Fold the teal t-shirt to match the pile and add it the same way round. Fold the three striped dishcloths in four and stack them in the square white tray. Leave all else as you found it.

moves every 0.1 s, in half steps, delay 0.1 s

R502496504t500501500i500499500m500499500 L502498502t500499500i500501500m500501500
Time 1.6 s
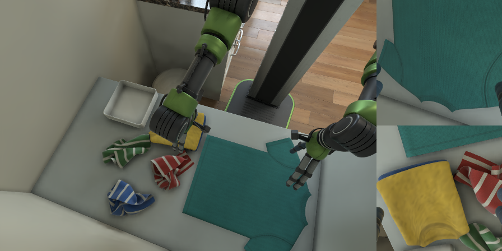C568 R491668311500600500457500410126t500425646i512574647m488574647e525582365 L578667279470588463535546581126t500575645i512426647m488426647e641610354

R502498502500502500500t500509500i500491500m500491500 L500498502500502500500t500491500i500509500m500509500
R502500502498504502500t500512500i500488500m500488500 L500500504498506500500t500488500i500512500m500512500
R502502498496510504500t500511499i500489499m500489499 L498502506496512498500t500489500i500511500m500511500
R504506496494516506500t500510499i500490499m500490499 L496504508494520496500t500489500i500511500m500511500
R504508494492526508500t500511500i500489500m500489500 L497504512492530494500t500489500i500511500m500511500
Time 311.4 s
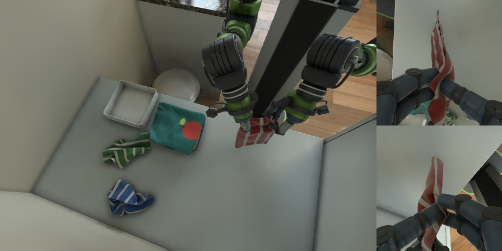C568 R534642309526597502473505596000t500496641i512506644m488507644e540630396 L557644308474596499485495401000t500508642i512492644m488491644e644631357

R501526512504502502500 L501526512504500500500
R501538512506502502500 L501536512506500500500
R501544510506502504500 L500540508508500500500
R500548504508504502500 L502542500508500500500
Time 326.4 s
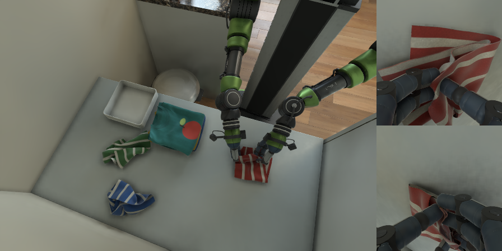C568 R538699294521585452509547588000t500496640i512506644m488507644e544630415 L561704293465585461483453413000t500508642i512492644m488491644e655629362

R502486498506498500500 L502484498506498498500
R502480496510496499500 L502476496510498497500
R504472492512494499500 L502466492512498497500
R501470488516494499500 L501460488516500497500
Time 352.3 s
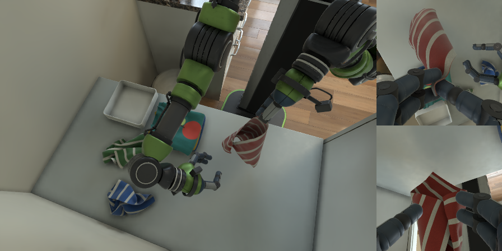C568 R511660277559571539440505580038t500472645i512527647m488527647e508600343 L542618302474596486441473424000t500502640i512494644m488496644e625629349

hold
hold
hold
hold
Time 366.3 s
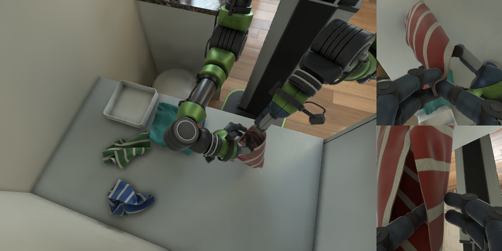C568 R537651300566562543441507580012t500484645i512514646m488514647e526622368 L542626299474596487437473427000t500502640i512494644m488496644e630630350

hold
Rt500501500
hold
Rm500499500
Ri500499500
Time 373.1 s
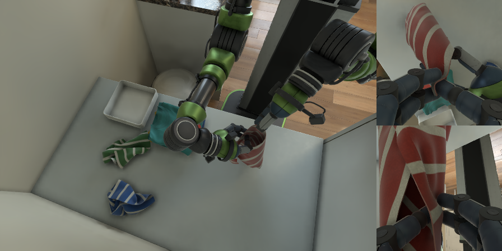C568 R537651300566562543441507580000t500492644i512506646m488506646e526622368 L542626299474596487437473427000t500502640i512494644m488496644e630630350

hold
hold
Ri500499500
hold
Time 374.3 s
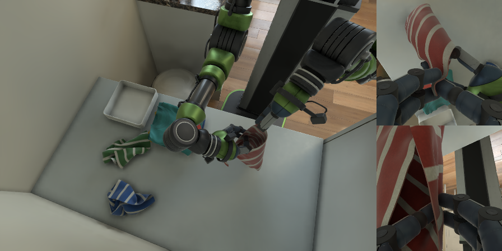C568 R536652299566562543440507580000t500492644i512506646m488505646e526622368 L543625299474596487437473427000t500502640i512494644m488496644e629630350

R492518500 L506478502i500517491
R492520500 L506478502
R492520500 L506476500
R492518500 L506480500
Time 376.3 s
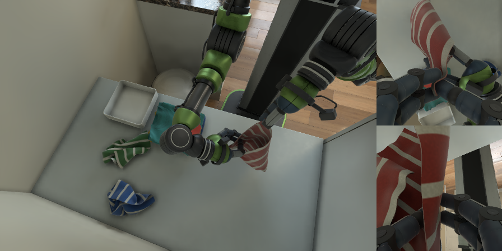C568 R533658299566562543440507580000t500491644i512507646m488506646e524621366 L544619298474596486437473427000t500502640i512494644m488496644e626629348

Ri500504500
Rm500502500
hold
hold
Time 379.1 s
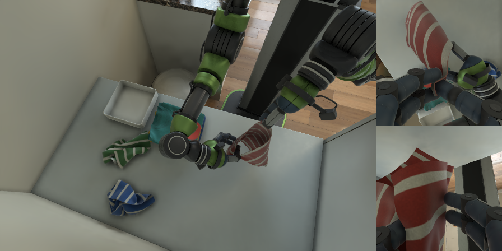C568 R531666297566562543440507580011t500485645i512514646m488514647e522620364 L544619298474596486437473427000t500502640i512494644m488496644e626629348

hold
hold
hold
hold
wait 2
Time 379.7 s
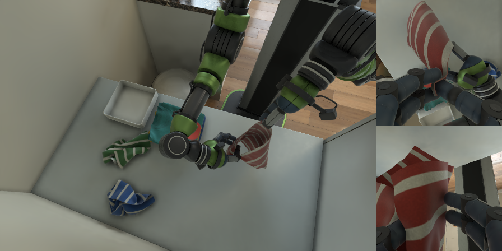C568 R531666297566562543440507580011t500485645i512514646m488514647e522620364 L544619298474596486437473427000t500502640i512494644m488496644e626629348

hold
hold
hold
hold
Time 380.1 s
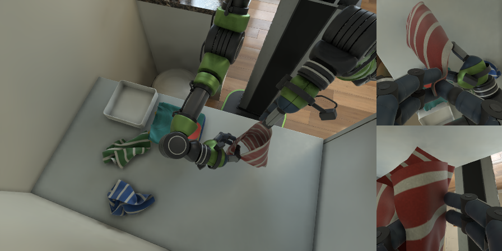C568 R531666297566562543440507580011t500485645i512514646m488514647e522620364 L544619298474596486437473427000t500502640i512494644m488496644e626629348

hold
hold
R500500500
R498502498
R496504492
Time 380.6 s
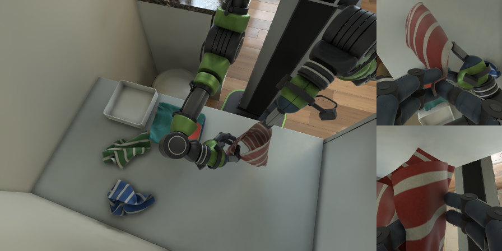C568 R531666297566562543440507580011t500485645i512514646m488514647e522619364 L544619298474596486437473427000t500502640i512494644m488496644e626629348

R493506488
R491508484
R491510484
R491510482
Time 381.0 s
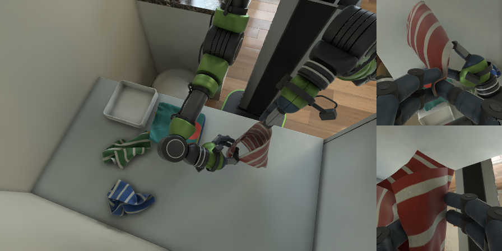C568 R529667295566562543440507580011t500485645i512514646m488514647e521618362 L544619298474596486437473427000t500502640i512494644m488496644e626629348

R491508482
R491506486
R495504490
R498502496
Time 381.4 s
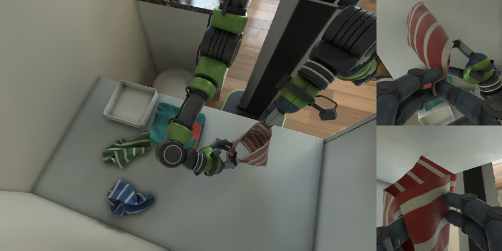C568 R528669293566562543440507580011t500485645i512514646m488514647e519616358 L544619298474596486437473427000t500502640i512494644m488496644e626629348

hold
hold
hold
hold
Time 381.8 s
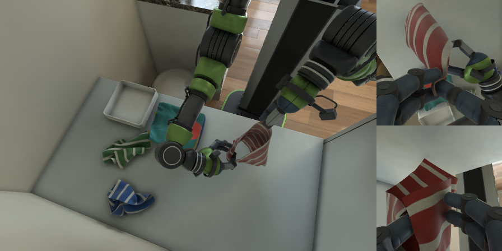C568 R527669292566562543440507580011t500485645i512514646m488514647e518615357 L544619298474596486437473427000t500502640i512494644m488496644e626629348

R500498498
R500498494
R497496490
R497496488
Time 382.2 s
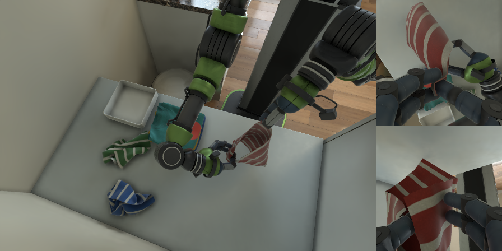C568 R527669291566562543441507580011t500485645i512514646m488514647e518615357 L544619298474596486437473427000t500502640i512494644m488496644e626629348

R497496488
R497496488
R495496488
R495496488
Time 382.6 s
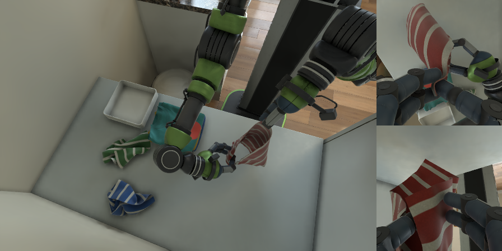C568 R526669289566562543440507580011t500485645i512514646m488514647e517613354 L544619298474596486437473427000t500502640i512494644m488496644e626629348

hold
hold
hold
hold
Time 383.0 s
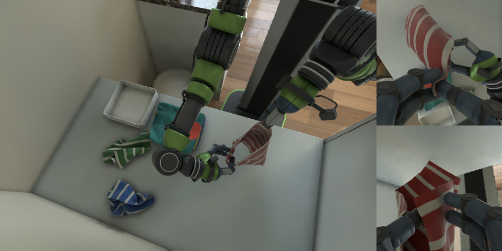C568 R526668288566562543440507580011t500485645i512514646m488514647e516611352 L544619298474596486437473427000t500502640i512494644m488496644e626629348

hold
Rt500505500i500496500m500495500
hold
Rt500505500i500496500m500495500
Rt500505500i500495500m500495500
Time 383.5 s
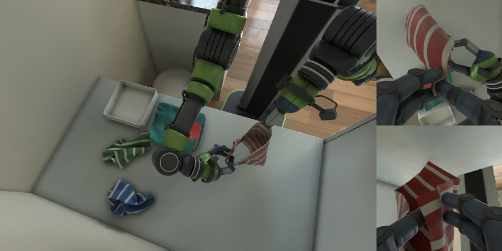C568 R526668288566562543440507580004t500489645i512511646m488510647e516611352 L544619298474596486437473427000t500502640i512494644m488496644e626629348

Rt500505500m500495500
Rt500505500i500495500m500495500
Rt500505500i500495500m500494500
Rt500506500i500495500
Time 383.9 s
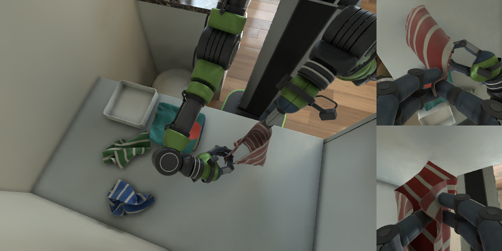C568 R526668288566562543440507580000t500493646i512507647m488506647e516611352 L544619298474596486437473427000t500502640i512494644m488496644e626629348

Rt500502499i500494499m500494499
Rt500510495i500492497m500491496
Rt500522488i500483492m500482491
Rt500531480i500476486m500475485
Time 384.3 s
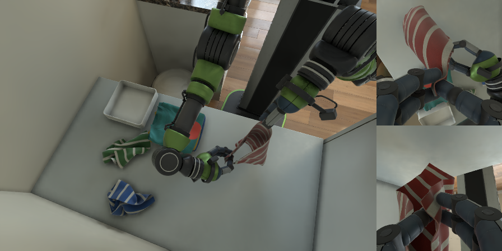C568 R526668288566562543440507580000t500493647i512505648m488504648e516611352 L544619298474596486437473427000t500502640i512494644m488496644e626629348

Rt500532478i500475485m500474484
Rt500531479m500475485
Rt500530480i500476486
hold
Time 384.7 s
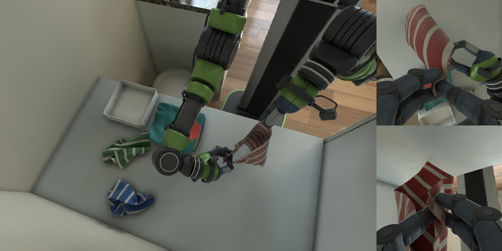C568 R526668288566562543441507580000t500496646i512504647m488503647e516611352 L544619298474596486437473427000t500502640i512494644m488496644e626629348

hold
hold
hold
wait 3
R502496508498502504500 L508502502
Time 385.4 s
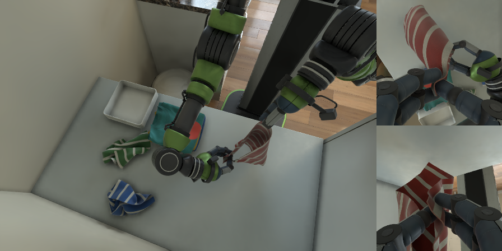C568 R526668288566562543441507580000t500496646i512504647m488503647e516611352 L544619298474596486437473427000t500502640i512494644m488496644e626629348

R503492516496506508500 L514504503502496498500
R506486530493512516500 L528510504504492496500
R507480544489518525500 L539514508506486492500
R509472554486524531500 L549520511506482492500
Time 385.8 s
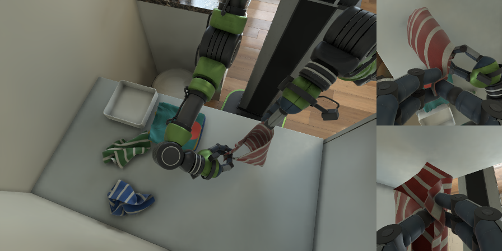C568 R526668290564566540443506582000t500496645i512504647m488503647e518615357 L546620298476596487438474426000t500502640i512494644m488496644e627629349

R509468560484526533500 L553522513505480490500
R510466562484526535500 L555526513507480490500
R509464560484528535500 L555526511507480488500
R507464558486528535500 L555528511507480488500
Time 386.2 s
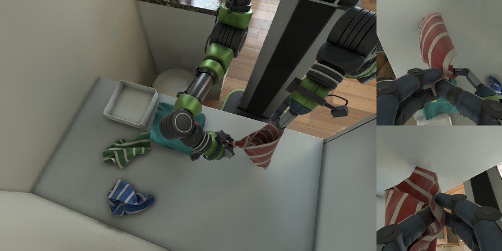C568 R527663298555580525454504589000t500496645i512504647m488503647e527625374 L554624300482598488445480419000t500502640i512494644m488496644e631630351

R507462558486528535500 L553528511507478488500
R507462556488526537500 L553530513507478490500
R509460556490522539500 L553530513509478489500
R509458554492522539500 L553530515510478491500
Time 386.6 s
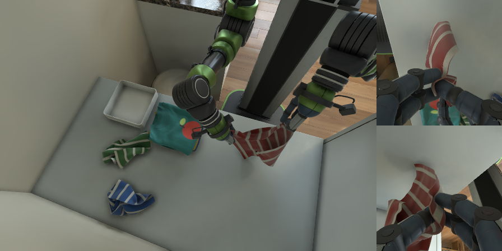C568 R527658307541590512467503594000t500497645i512504647m488503647e535629390 L562629302489599491454486412000t500502640i512494644m488497644e635630353

R509458554494522538500 L553530515510478491500
R509456552494522538500 L551532515510478491500
R509456550494522540500 L551534515510478491500
R509456548494520538500 L549534515509480489500
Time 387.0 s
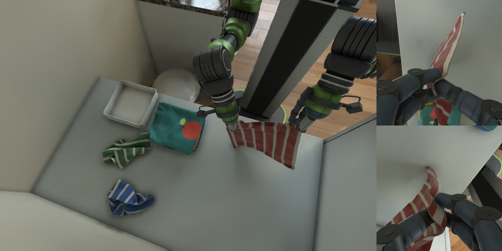C568 R528652314523597504478501598000t500497645i512504647m488503647e541631402 L570634304494600495464493407000t500502640i512494644m488497644e640631355

R507458544494520536500 L547532515510480491500
R506464536496516530500 L539526514508484492500
R504472528497512522500 L529520510506488494500
R503482516499508514500 L516510507
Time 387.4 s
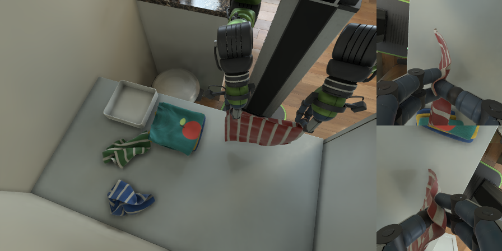C568 R528646320504600500488500599000t500497645i512504647m488503647e544630411 L577638306499600499473499404000t500502640i512494644m488497644e645630358

hold
hold
hold
hold
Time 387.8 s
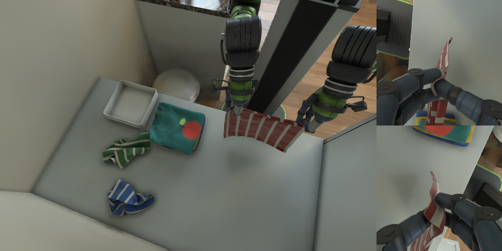C568 R528644322500600500490500600000t500497645i512504647m488503647e544630413 L578639306500600500475500403000t500502640i512494644m488497644e646630359

hold
hold
L502500502
hold
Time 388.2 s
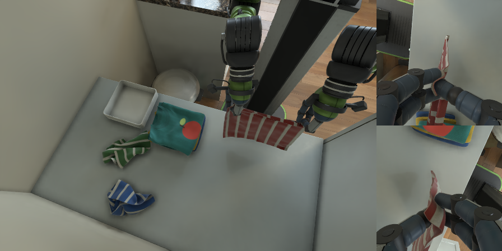C568 R528644322500600500490500600000t500497645i512504647m488503647e544630413 L578639307500600500475500403000t500502640i512494644m488497644e646630359

hold
hold
hold
hold
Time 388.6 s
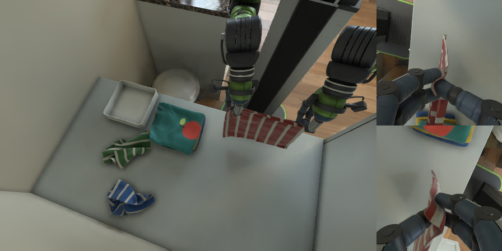C568 R528644322500600500490500600000t500497645i512504647m488503647e544630413 L578640307500600500475500403000t500502640i512494644m488497644e646630359

hold
hold
hold
R500500504
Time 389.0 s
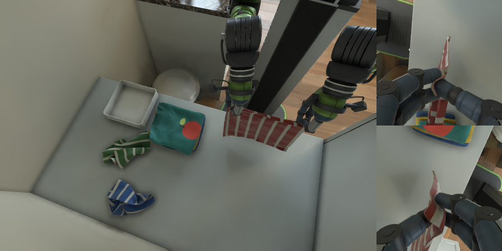C568 R528644322500600500490500600000t500497645i512504647m488503647e544630413 L578640307500600500475500403000t500502640i512494644m488497644e646630359

R500502506 L504502506
R503508512 L507506510
R503516518 L509516518
R506524526500502500500 L511524521
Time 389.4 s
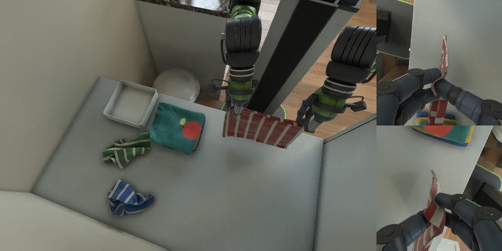C568 R529645322500600500490500600000t500497645i512504647m488503647e544630414 L578640307500600500475500403000t500502640i512494644m488497644e647630359

R503532524 L511534517
R503538516502504500500 L509540510502500500500
R498544500504504502500 L504544494504500500500
R493546482506506502500 L497544478506500500500
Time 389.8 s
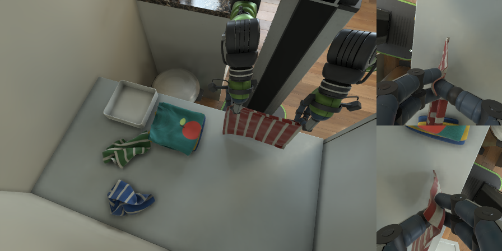C568 R529650325500600500492500600000t500497645i512504647m488503647e546629419 L580645309500600501475501403000t500502640i512494644m488497644e651630361

R486546467506506502500 L492546462506502498500
R483544455506506500500 L487544451506502498500
R481544449506506500500 L485544447506502498500
R481544449506506500500 L485542445506502498500
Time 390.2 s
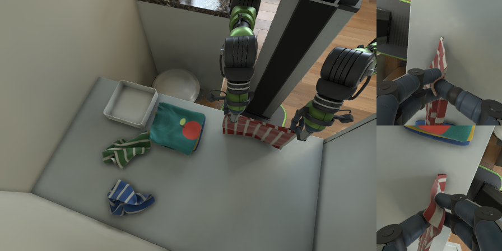C568 R528657320500600504495496600000t500497645i512504647m488503647e545630416 L578652304501600504474504403000t500502640i512494644m488497644e650630361

R481544451506504502500 L487542447
R483542453504504502500 L487540451
R483542455 L487542453502500500500
R483542457502504500500 L487542455
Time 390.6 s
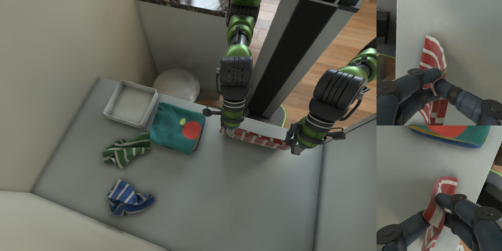C568 R525663313500600507497493600000t500497645i512504647m488503647e543630408 L575659296502600507474507404000t500502640i512494644m488497644e645630358

R483542457 L487542453502500500500
R483542457502502500500 L487540453
R483542457502502500500 L487540453500502498500
R483542457 L487540455
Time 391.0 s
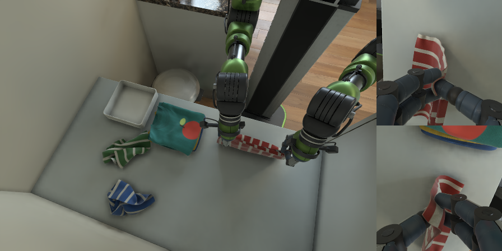C568 R523670306500600508498492600000t500497645i512504647m488503647e542631402 L573665289502600509474509404000t500502640i512494644m488497644e641631355

R483540457500502502500 L487540455500502500500
R483540457500504502500 L489540455
R483540457 L487540453
R483540455502504500500 L487540453500500500500
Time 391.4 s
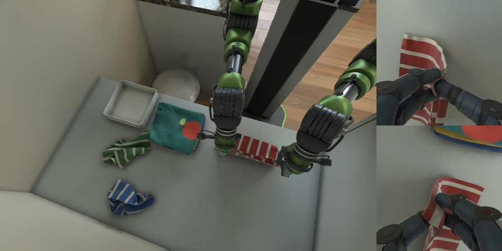C568 R521676299500600509500491600000t500497645i512504647m488503647e540630396 L571672282502600509473509404000t500502640i512494644m488497644e637630352

R483540455 L487540453
R483538455 L487538453502502498500
R484536461500502500500 L489534457
R486530467 L490528463
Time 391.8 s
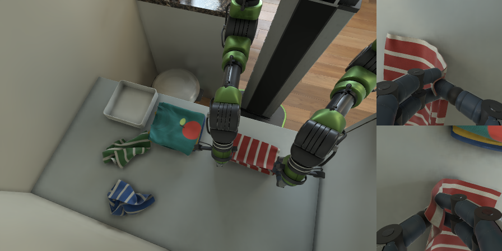C568 R518682291500600510501490600000t500497645i512504647m488503647e538629389 L568678275503599510472511404000t500502640i512494644m488497644e633630348

R489522475500502502500 L492522472
R491516484 L497514482
L499508490
hold
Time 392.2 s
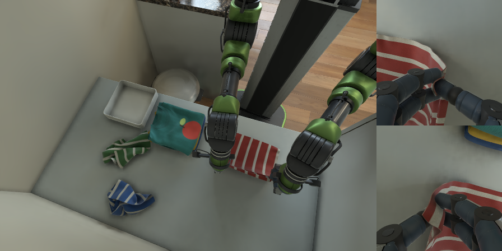C568 R517686287500599510502490599000t500497645i512504647m488503647e537628384 L567682270503599511472511405000t500502640i512494644m488497644e630629344

R498500500
hold
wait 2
R500500508498500500500 L504498504498500500500
R503502512496502500500 L507498510494500502500
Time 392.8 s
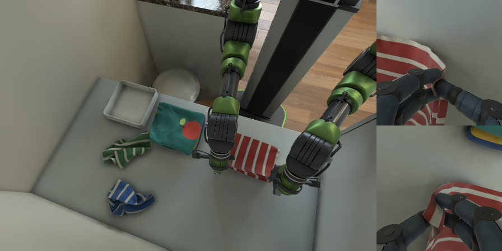C568 R517686287500600510502490599000t500497645i512504647m488503647e537628383 L567682270503599510472511405000t500502640i512494644m488497644e630629344

R507502522490502501500 L511498521488502503500
R512502531486502499500 L516500531484502505500
R514504539480504499500 L520502539480504505500
R517506545478504499500 L523504545476504507500
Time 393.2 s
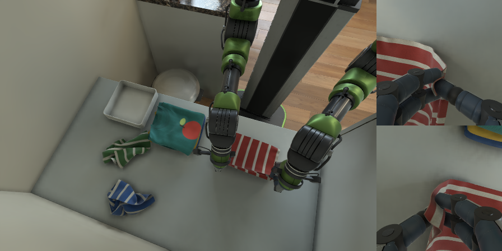C568 R518687289500600505503495600000t500497645i512504647m488503647e538629387 L568682273501600505471505404000t500502640i512494644m488497644e633630347

R517508547476504501500 L523508547474504507500
R517510547476504501500 L523510549474504507500
R517512545476506501500 L523514549476504507500
R517512545476506501500 L523516549476504507500
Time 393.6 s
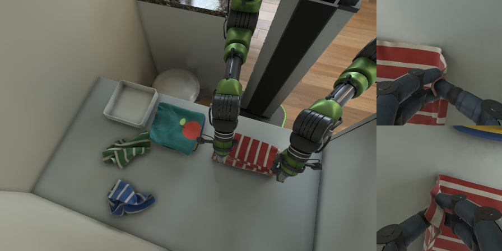C568 R521688296499600492505508600000t500497645i512504647m488503647e541630400 L571684279497600492469492405000t500502640i512494644m488497644e642631356

R517514545476508501500 L523522549476504507500
R519518545476508503500 L523526549474504507500
R519520545476508503500 L523530549474506507500
R519522545476506503500 L525534549474504507500
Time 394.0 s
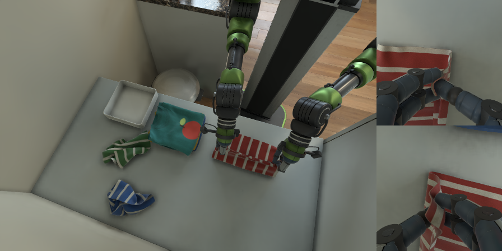C568 R523690302498598480509520598000t500497645i512504647m488503647e544630413 L574687286493598480468479408000t500502640i512494645m488497644e652630364

R517524545474506502500 L523534547477506509500
R517528545476504499500 L523536545479506509500
R519530545476504497500 L521538543480506509500
R517532543476502497500 L520540541480504507500
